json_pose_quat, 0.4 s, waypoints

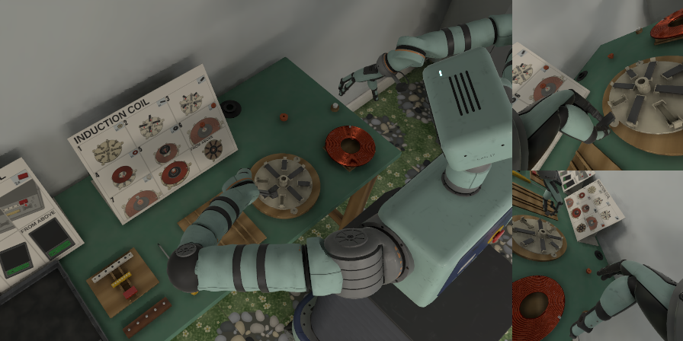R 434 -238 966, 0 0 -100, 82 57 0, 81, tips 13 -10 103, 20 89 104, 5 90 105. L 461 150 823, -6 -13 -99, -87 50 -1, 4, tips 13 -28 104, 13 -52 105, 5 -37 58. Base. Camera -51 561 1960, 41 -35 -84, -65 -76 0
{"right": {"position": [0.434, -0.238, 0.966], "rotation": [0.000, -0.466, -0.885, 0.001], "gripper": 0.081, "thumb": [0.013, -0.010, 0.103], "index": [0.020, 0.089, 0.104], "middle": [0.005, 0.090, 0.105]}, "left": {"position": [0.461, 0.150, 0.823], "rotation": [0.058, 0.498, -0.864, 0.041], "gripper": 0.004, "thumb": [0.013, -0.028, 0.104], "index": [0.013, -0.052, 0.105], "middle": [0.005, -0.037, 0.058]}, "base": [0.000, 0.000, 0.000]}

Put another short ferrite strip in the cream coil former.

{"right": {"position": [0.434, -0.239, 0.966], "rotation": [0.001, -0.466, -0.885, 0.000]}, "left": {"position": [0.482, 0.091, 0.807], "rotation": [0.005, 0.362, -0.932, 0.004], "gripper": 0.000, "thumb": [0.013, -0.032, 0.103], "index": [0.014, -0.049, 0.104], "middle": [0.005, -0.036, 0.058]}}
